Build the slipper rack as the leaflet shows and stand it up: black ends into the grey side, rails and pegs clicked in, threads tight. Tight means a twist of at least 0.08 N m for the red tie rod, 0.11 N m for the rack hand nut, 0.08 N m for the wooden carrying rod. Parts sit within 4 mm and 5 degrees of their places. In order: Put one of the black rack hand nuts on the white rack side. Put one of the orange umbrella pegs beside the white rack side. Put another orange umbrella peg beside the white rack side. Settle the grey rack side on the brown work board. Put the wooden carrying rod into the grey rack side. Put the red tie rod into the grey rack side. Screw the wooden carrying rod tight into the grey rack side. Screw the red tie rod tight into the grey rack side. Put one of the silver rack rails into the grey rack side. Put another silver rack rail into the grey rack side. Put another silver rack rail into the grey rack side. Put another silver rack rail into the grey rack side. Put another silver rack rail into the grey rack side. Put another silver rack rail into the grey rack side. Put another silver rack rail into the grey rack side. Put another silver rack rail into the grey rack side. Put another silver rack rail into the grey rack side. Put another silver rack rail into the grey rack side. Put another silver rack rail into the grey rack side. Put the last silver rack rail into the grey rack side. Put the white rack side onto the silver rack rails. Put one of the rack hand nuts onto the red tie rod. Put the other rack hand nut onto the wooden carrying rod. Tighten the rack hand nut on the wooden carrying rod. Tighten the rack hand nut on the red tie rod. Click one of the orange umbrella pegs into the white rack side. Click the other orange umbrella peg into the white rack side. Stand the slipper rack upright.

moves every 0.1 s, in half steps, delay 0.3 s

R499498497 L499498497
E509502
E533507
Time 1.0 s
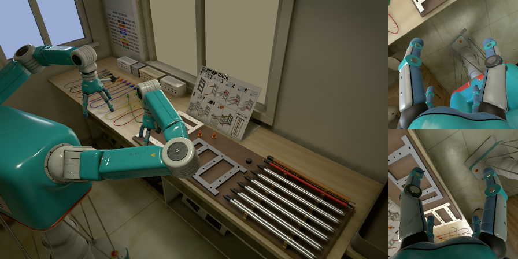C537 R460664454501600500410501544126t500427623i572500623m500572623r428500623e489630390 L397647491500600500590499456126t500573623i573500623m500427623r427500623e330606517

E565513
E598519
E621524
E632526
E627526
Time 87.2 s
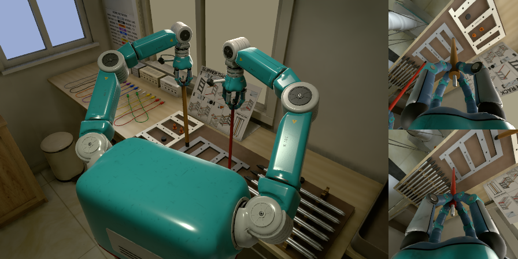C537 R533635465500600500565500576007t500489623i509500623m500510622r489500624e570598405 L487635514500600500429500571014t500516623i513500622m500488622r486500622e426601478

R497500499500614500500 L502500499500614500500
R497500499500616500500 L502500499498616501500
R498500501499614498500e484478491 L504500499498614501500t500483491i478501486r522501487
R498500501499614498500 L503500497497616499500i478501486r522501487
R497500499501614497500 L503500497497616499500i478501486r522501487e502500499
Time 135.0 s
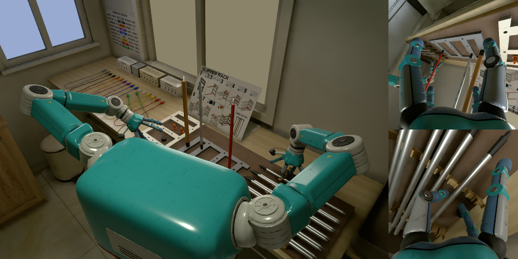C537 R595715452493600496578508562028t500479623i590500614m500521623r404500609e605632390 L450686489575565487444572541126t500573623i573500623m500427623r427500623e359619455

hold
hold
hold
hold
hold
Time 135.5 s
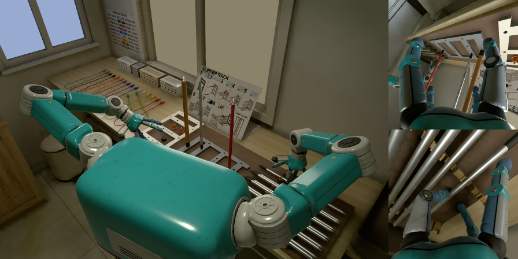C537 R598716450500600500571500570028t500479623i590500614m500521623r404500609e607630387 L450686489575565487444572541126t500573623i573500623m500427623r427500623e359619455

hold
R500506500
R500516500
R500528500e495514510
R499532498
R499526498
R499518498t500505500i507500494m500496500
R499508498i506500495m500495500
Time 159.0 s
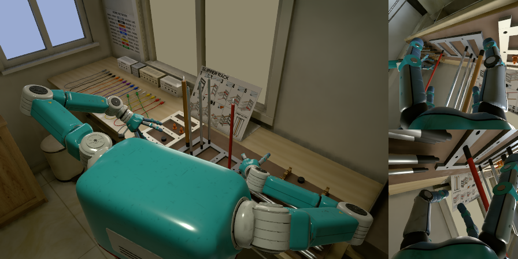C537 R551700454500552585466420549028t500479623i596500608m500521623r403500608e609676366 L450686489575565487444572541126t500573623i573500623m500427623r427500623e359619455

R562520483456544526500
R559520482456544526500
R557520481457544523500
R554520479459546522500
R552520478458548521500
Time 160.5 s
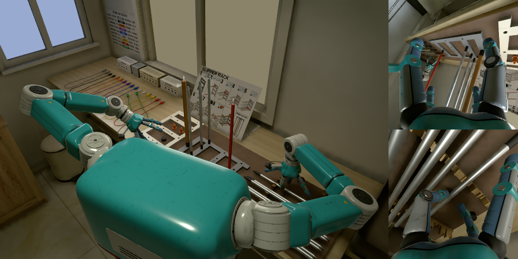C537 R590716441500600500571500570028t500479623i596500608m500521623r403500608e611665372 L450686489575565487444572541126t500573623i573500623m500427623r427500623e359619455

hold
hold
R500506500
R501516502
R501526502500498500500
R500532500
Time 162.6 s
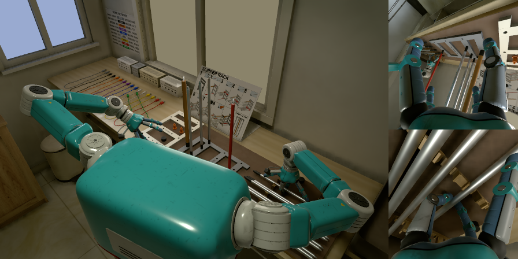C537 R590725442500600500571500571006t500490623i597500608m500509623r403500607e610669372 L450686489575565487444572541126t500573623i573500623m500427623r427500623e359619455

R500476500
R500470500
R500466500
R499468498
R499472498
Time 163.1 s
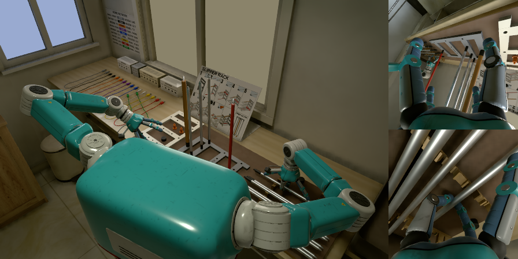C537 R590722442500600500571500571003t500491622i598500607m500508623r402500606e610668372 L450686489575565487444572541126t500573623i573500623m500427623r427500623e359619455

hold
hold
hold
R489490504510488492500
R477482508519476483500
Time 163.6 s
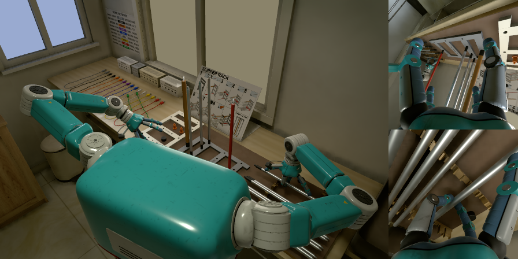C537 R590716442500600500571500571003t500491622i598500606m500508623r402500606e611665372 L450686489575565487444572541126t500573623i573500623m500427623r427500623e359619455

R470476510528468476500e508486491
R464474512533460472500
R458472514536456469500
R455470515538456468500
R453470516538456468500
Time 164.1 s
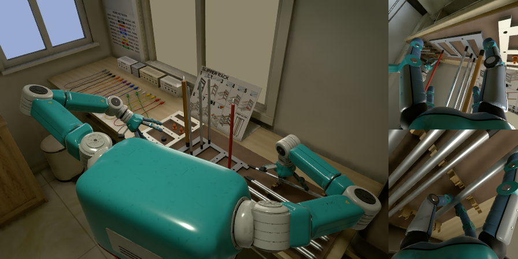C537 R585713444512598517554479581003t500491622i598500606m500508623r402500606e612664371 L450686489575565487444572541126t500573623i573500623m500427623r427500623e359619455

R450472515537458466500
R446472514539460466500
R440470516538460464500
R438468517538462464500
R434466516540464461500
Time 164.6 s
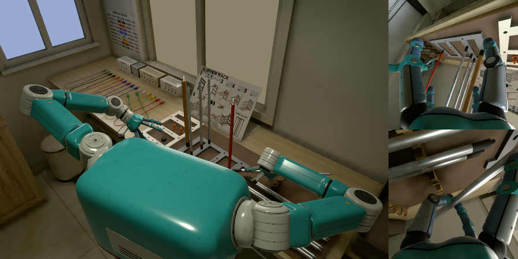C537 R573706449525578557506440580003t500491622i598500606m500508623r402500606e613664369 L450686489575565487444572541126t500573623i573500623m500427623r427500623e359619455

R427466514541466461500
R422464512541466459500e476522534
R416460508540468457500
R411458505540468457500
R403460501540468455500
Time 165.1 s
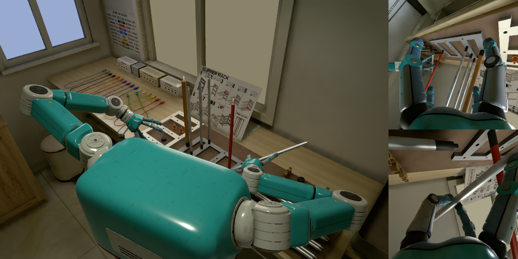C537 R554697454520542589457423546003t500491622i598500606m500508623r402500606e608671374 L450686489575565487444572541126t500573623i573500623m500427623r427500623e359619455

R399462503539470453500e458508557
R394466513535470454500e453494567
R392470524531470454500e449486568
R393476541525468456500e449474568
R397482556519468457500e449458568
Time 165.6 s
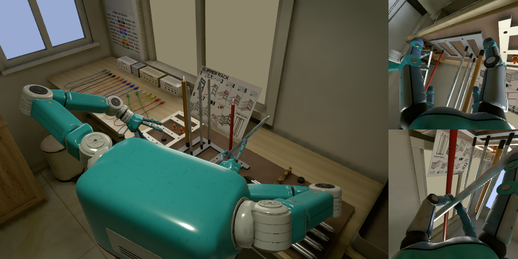C537 R528686456500501600419441501003t500491622i598500606m500508623r402500606e598675387 L450686489575565487444572541126t500573623i573500623m500427623r427500623e359619455

R404486571510470461500e447446567
R411488579503472465500e447440560
R416488583500472468500e445438555
R427490582497476472500e444440547
R444498566496482476500
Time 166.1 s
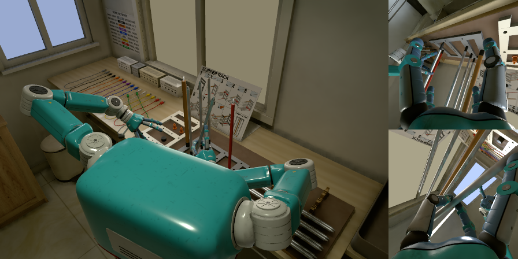C537 R499681471469489594408480467003t500492622i598500606m500508623r402500606e584667405 L450686489575565487444572541126t500573623i573500623m500427623r427500623e359619455

R461502547496486482500
R479508526
R491508510497498497500
R498508501
hold
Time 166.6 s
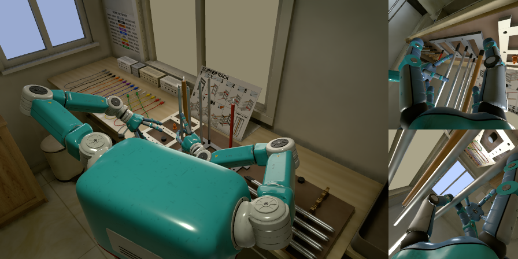C537 R482681488451499587413500451003t500492622i598500606m500508623r402500606e570654416 L450686489575565487444572541126t500573623i573500623m500427623r427500623e359619455

R499500498
hold
hold
hold
hold
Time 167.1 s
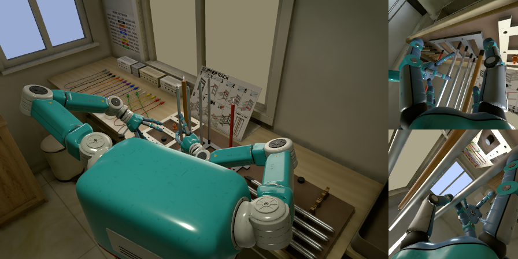C537 R481683489451500587413500451003t500492622i598500606m500508623r402500606e568655417 L450686489575565487444572541126t500573623i573500623m500427623r427500623e359619455

R500506500
R499512498
R499510498
R499506498
R499508498
R499510498
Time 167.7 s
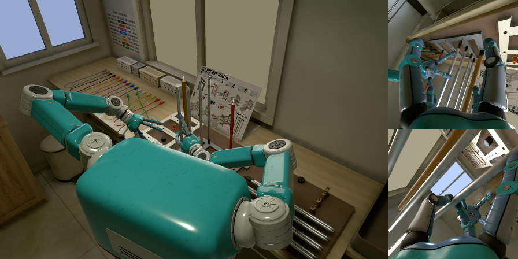C537 R481685489451500587413500451003t500492622i598500606m500508623r402500606e568656416 L450686489575565487444572541126t500573623i573500623m500427623r427500623e359619455

R499508498
R499506498
R499504498
hold
hold
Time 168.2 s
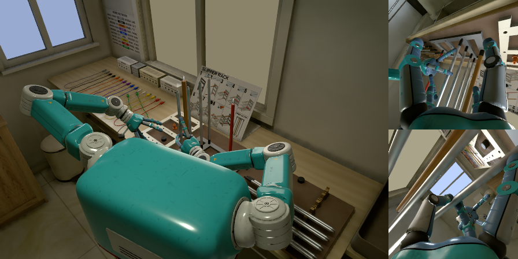C537 R481688489451500587413500451003t500492622i598500606m500508623r402500606e568659416 L450686489575565487444572541126t500573623i573500623m500427623r427500623e359619455

hold
R500504500
R499510498e496506499
R499512498e496506499
R499516498e496510499
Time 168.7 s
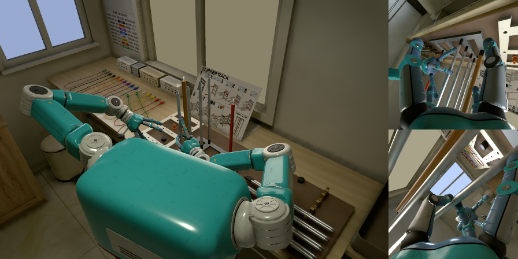C537 R481689489451500587413500451003t500492622i598500606m500508623r402500606e568659416 L450686489575565487444572541126t500573623i573500623m500427623r427500623e359619455

R499520498
R500522500
R500522500
Rt500519486i496500503m500472477r503500503
R500514500t500507496i499500501m500489494r502500502
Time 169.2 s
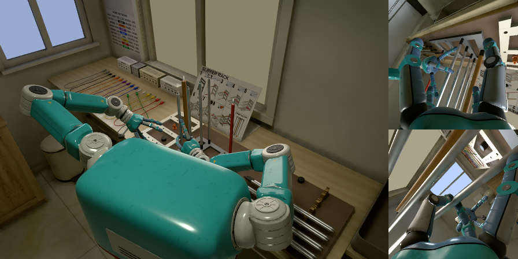C537 R481690489451500587413500451003t500492622i598500607m500508622r401500606e567660416 L450686489575565487444572541126t500573623i573500623m500427623r427500623e359619455

R500506500t500499500i500500501m500501500r501500501
R500500500t500498500m500502500
R501494496t500497500i499500501m500503500
R507492485502498499500t500496499i500500499m500504499
R515492470501496497500t500494500i499500501m500507500r503500503
R523496450499492490500t500494500i499500501m500507500e540474488
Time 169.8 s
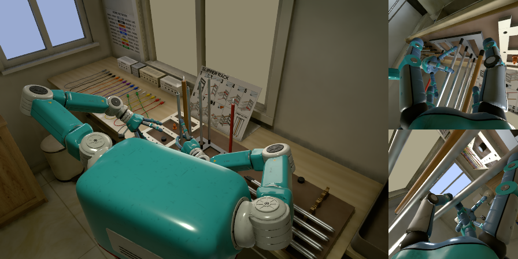C537 R481690489451501587413500451008t500489623i599500606m500510623r400500604e567660416 L450686489575565487444572541126t500573623i573500623m500427623r427500623e359619455

R528496433495484480500t500497501m500505501r502500502e551450487
R533496423492476471500m500502500r502500502e554420486
R535498418491468461500i499500501
R539498417491462455500
R542498420493458454500
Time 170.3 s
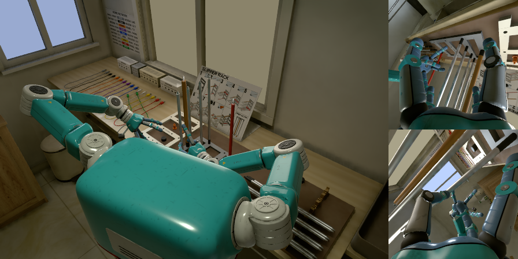C537 R487690476443509582418508443022t500482623i597500607m500518623r403500607e576653414 L450686489575565487444572541126t500573623i573500623m500427623r427500623e359619455

R549500428495454453500
R555500437497454454500
R558502446500452456500
R559504455502448457500t500497500m500503500
R563506462507444458500
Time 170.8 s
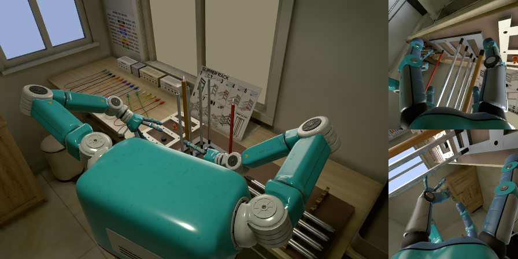C537 R499691455428541556454531417021t500483623i597500608m500517623r404500608e589626405 L450686489575565487444572541126t500573623i573500623m500427623r427500623e359619455

R569510466511442458500t500497500
R572514469516440461500
R573516471517438463500
R575518472519434464500
R576518474523430467500
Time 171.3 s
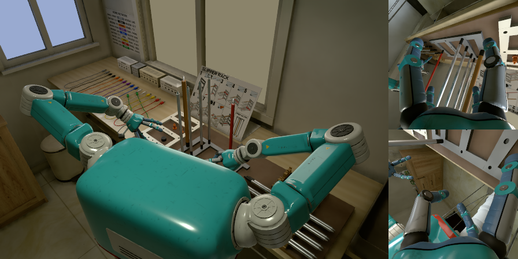C537 R517693442430568523515545412027t500480623i596500608m500520623r404500608e602622391 L450686489575565487444572541126t500573623i573500623m500427623r427500623e359619455

R574520477523428469500
R575522479524428471500
R578522480522428471500
R578522482522426471500e505494490
R579522484522424471500e502492493
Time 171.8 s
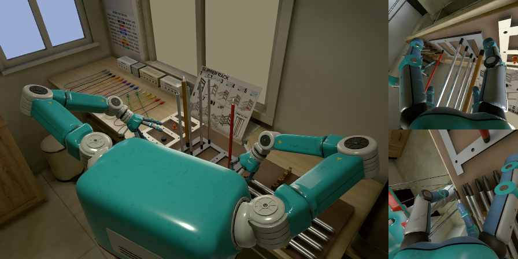C537 R538700435449586499576545454027t500479623i596500608m500520623r404500608e608628384 L450686489575565487444572541126t500573623i573500623m500427623r427500623e359619455

R578522486522426471500e506496487
R578522486522426471500e509496482
R576522487520426472500e510496480
R568520489517434475500e507496483
R556516491514446478500
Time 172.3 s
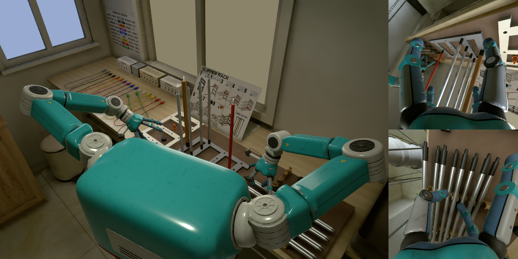C537 R561707431478597492594524524027t500479623i596500608m500520623r404500608e610627381 L450686489575565487444572541126t500573623i573500623m500427623r427500623e359619455

R538508493510462486500
R523504494506478492500
R509502497501490496500
hold
hold
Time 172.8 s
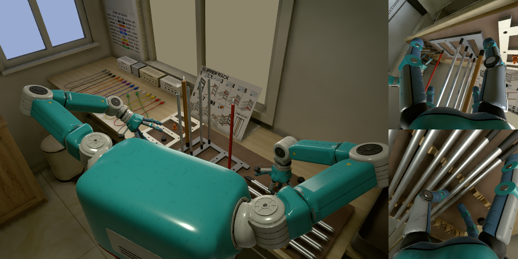C537 R577711429499600500572501569027t500479623i596500608m500520623r404500608e612626375 L450686489575565487444572541126t500573623i573500623m500427623r427500623e359619455

hold
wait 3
R499506498
R499516496502502499500
R499528496
R499534496
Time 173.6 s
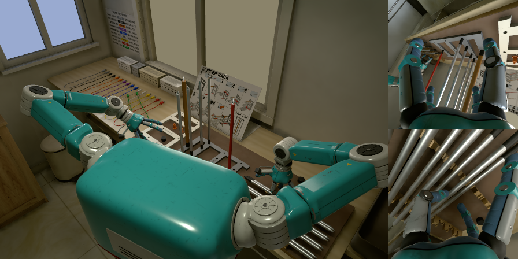C537 R578712429500600499570500571027t500479623i596500608m500520623r404500608e612627375 L450686489575565487444572541126t500573623i573500623m500427623r427500623e359619455

R499530496
R499520498t500505500m500496500
R499508498m500495500
Rt500505500
Rt500505500m500495500
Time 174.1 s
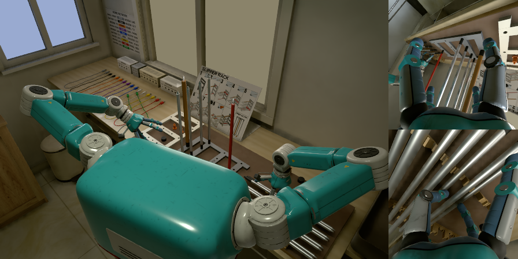C537 R578719429500600500571500570027t500479623i596500608m500520623r404500608e612631377 L450686489575565487444572541126t500573623i573500623m500427623r427500623e359619455

Rt500505500m500495500
Rt500505500m500495500
Rt500505500m500495500
Rt500505500m500495500
Rt500502499m500498499
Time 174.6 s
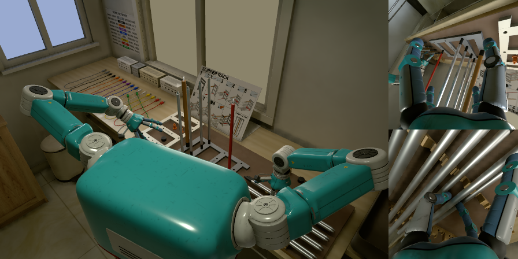C537 R577721429500600500571500570014t500487623i597500608m500514623r403500608e612632377 L450686489575565487444572541126t500573623i573500623m500427623r427500623e359619455

R500500500t500511493i497500503m500484490r503500502
Rt500521484i495500504m500471477r505500504
Rt500527478m500464467
R500496500t500526479m500465468
R499488498
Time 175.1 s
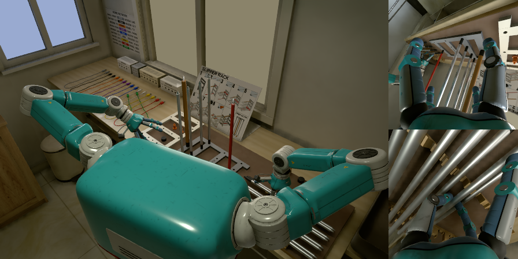C537 R577721429500600500571500570006t500490623i597500608m500510623r404500608e612632377 L450686489575565487444572541126t500573623i573500623m500427623r427500623e359619455

R497478499t500525480m500466469
R498468501
R500464500
R499468498
R499474498
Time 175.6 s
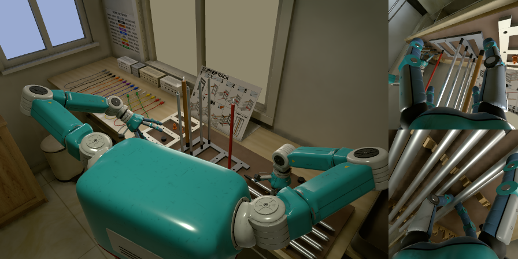C537 R577718429500600500571500570004t500492622i597500607m500510622r403500608e612631376 L450686489575565487444572541126t500573623i573500623m500427623r427500623e359619455

hold
hold
hold
R500496500
R498494501498502501500
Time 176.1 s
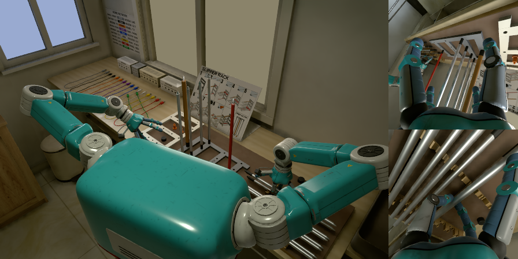C537 R577712429500600500571500570004t500492622i597500607m500510622r403500608e613627375 L450686489575565487444572541126t500573623i573500623m500427623r427500623e359619455

R492488509492514507500
R486482520484528514500
R480474528475540521500
R476468534470546525500e481510543
R474466536465550529500e478512546
R475466538464550529500
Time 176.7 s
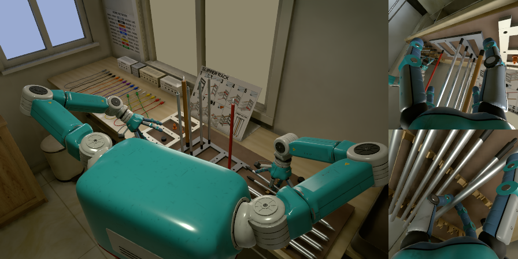C537 R575710431492599492580511559004t500492622i597500607m500510622r403500608e611628377 L450686489575565487444572541126t500573623i573500623m500427623r427500623e359619455

R477466537465550529500
R477464537466550531500
R477466537464548531500
R477466539464546531500
R479468539464546531500
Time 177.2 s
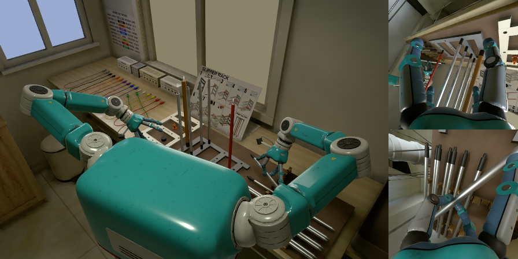C537 R568700442457586473589546507004t500492622i597500607m500510622r403500608e606632388 L450686489575565487444572541126t500573623i573500623m500427623r427500623e359619455

R480468541462546532500
R480468541462544532500
R479468543462542532500
R479470545460542533500
R478472548461540534500
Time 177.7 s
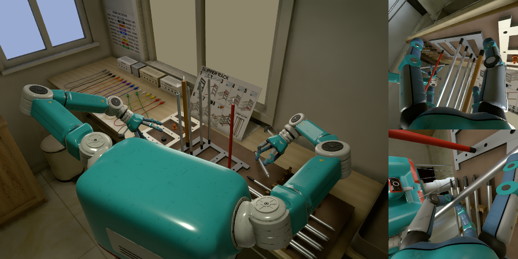C537 R561691453423558474562562453004t500492622i597500607m500510622r403500608e600642397 L450686489575565487444572541126t500573623i573500623m500427623r427500623e359619455

R476472553461540534500
R469472559459538535500
R459476565458538533500
R449480568460536531500
R433484571460534526500e477514514
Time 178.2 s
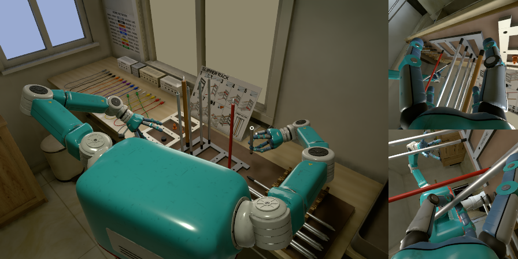C537 R554682468403522493517549414004t500492622i597500607m500510622r403500608e593652402 L450686489575565487444572541126t500573623i573500623m500427623r427500623e359619455

R419490572463532521500e477508514
R411496566469528515500e475506515
R413502555475524508500
R426508542482518504500
R444510528487512500500
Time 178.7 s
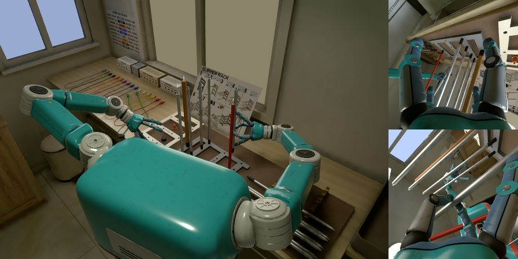C537 R537678488402499521479513403004t500492622i598500607m500510622r403500608e585658407 L450686489575565487444572541126t500573623i573500623m500427623r427500623e359619455

R471512514
R489510504
R497508499500502500500
R499502498
R499500498
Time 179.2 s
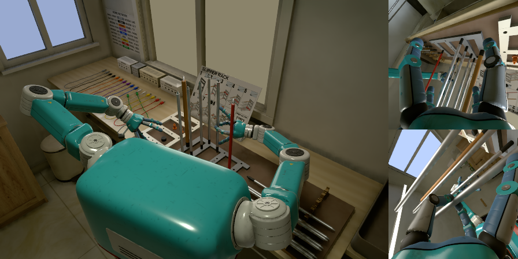C537 R522681497405500532468500405004t500492622i598500607m500510622r403500608e579660411 L450686489575565487444572541126t500573623i573500623m500427623r427500623e359619455

hold
hold
hold
hold
R499500484
R499504471
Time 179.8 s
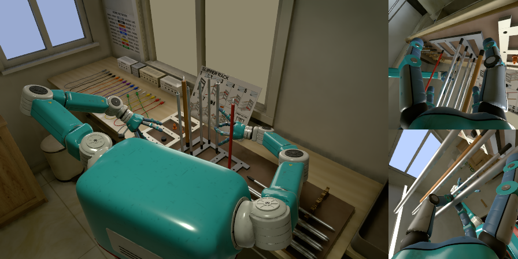C537 R522682497406500533467500406004t500492622i598500607m500510622r403500608e578661411 L450686489575565487444572541126t500573623i573500623m500427623r427500623e359619455

R501506472
R499504479
R499504490
R501504496
R499506498
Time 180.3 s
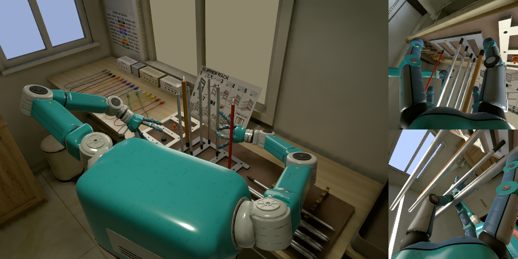C537 R522684492406500533467500406004t500492622i598500607m500510622r403500608e583662407 L450686489575565487444572541126t500573623i573500623m500427623r427500623e359619455

R499508498
R499508498
R499508498
hold
hold
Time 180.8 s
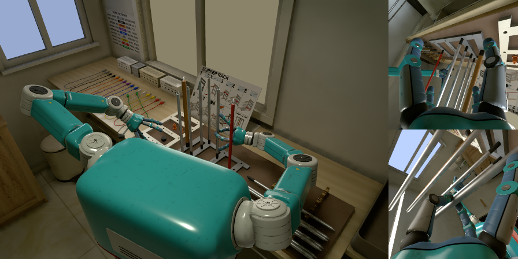C537 R522686492406500533467500406004t500492622i597500607m500510622r403500608e584663406 L450686489575565487444572541126t500573623i573500623m500427623r427500623e359619455

hold
R499504498
R499510498
R497512499
R497516499
R499520498
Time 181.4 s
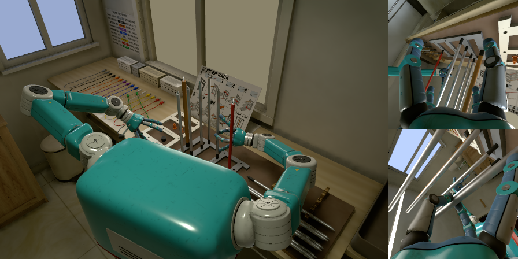C537 R522688492406500533467500406004t500492622i597500607m500510622r403500608e583664407 L450686489575565487444572541126t500573623i573500623m500427623r427500623e359619455

R499522498t500524482m500465468r505500504
R499522498t500525481m500465469
R499520498t500520486i496500503m500472478r504500503
R499514498t500507496i499500501m500489494r501500501
R499508498t500499500i501500500m500501500r500500501
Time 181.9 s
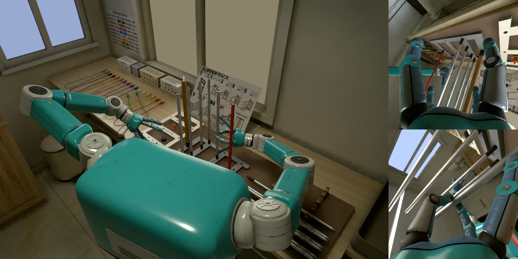C537 R522689492406500533467500406004t500492622i597500607m500509622r402500607e582665407 L450686489575565487444572541126t500573623i573500623m500427623r427500623e359619455

R499502498t500498500m500502500
R501494497t500497500m500503500
R516492492502500499500t500496499i500500499m500504499r501500501
R533494486506498498500t500494500i498500502m500505500r501500501
R555500475512490492500t500495500m500505500r502500502
R571504465521482482500m500503501e518480490
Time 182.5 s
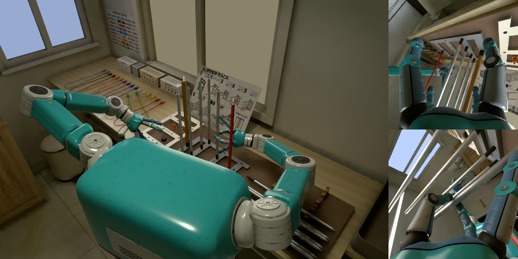C537 R522689491406500533467500406010t500489623i599500606m500512623r401500606e583665406 L450686489575565487444572541126t500573623i573500623m500427623r427500623e359619455

R579506454533474472500e517474494
R580508443542466467500i499500501e514476497
R570512438543460464500
R559512438543458464500
R548514437543454464500
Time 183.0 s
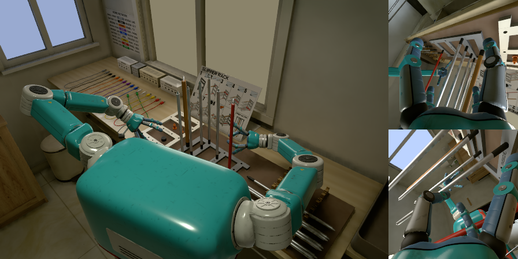C537 R538690484403509522480520404021t500483623i597500608m500518623r403500608e588661404 L450686489575565487444572541126t500573623i573500623m500427623r427500623e359619455

R541514440541452465500t500496501m500503500
R536516443540452467500
R534516446540452467500
R531518449538450468500t500499500
R530518452538450468500
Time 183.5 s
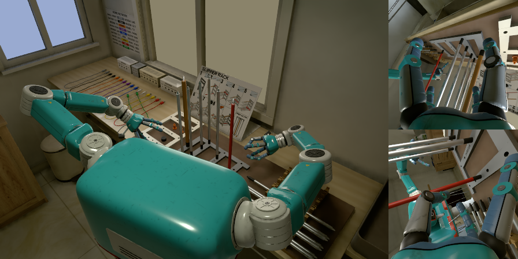C537 R554695467408538492530555422022t500482623i597500608m500518623r404500608e592654403 L450686489575565487444572541126t500573623i573500623m500427623r427500623e359619455

R531520454538448468500
R531520456536448469500e521452476
R530520458536448469500
R530520458536448469500
R531522460536448469500
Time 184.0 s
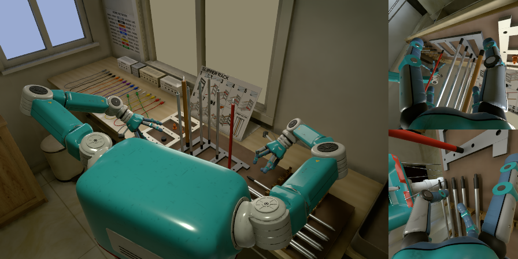C537 R564702452433570474574560470027t500479623i597500608m500520623r404500608e599643398 L450686489575565487444572541126t500573623i573500623m500427623r427500623e359619455

R529522462535448471500
R529524461535446471500
R529524461534448469500
R528524463533454472500
R522520471526462478500
